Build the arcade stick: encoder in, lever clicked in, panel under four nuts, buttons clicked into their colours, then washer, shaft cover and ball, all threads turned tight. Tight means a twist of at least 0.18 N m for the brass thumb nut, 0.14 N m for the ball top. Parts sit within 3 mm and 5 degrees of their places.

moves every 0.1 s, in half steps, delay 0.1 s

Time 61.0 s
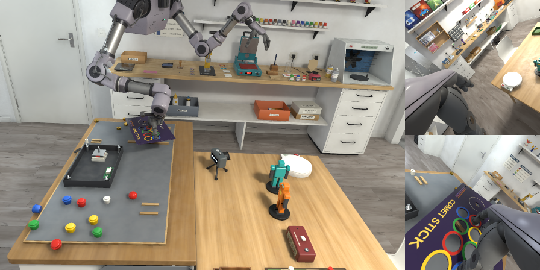C529 R451681572501600500467501594050t514502625i524589626m505545563r488543556l472540551e390611576 L588591687500600500405500530096t515512623i526395624m505394625r484394622l460398603e511601698

hold
hold
hold
B502497497
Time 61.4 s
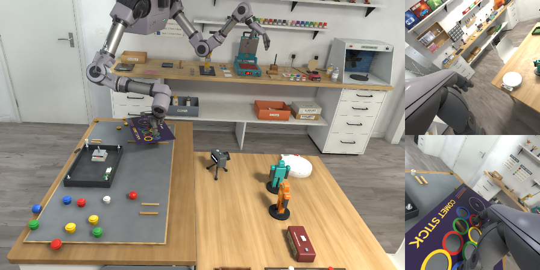C529 R451681572501600500467501594050t514502624i524589626m505545563r488543556l472540551e390611576 L588592688500600500405500530096t515512623i526395624m505394625r484394622l460398603e511601698

B507489486
B513477471
B519466458
B525456446
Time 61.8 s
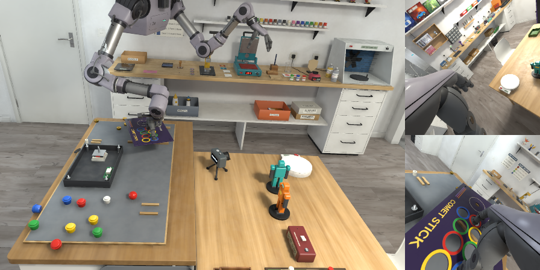C529 R448681567501600500471501596050t514502624i524589626m505545563r488543556l472540551e387611572 L590591676500600500406500534096t515512623i526395624m505394625r484394622l460398603e513601690

B528450438
B529447434
B529446433
B527449438
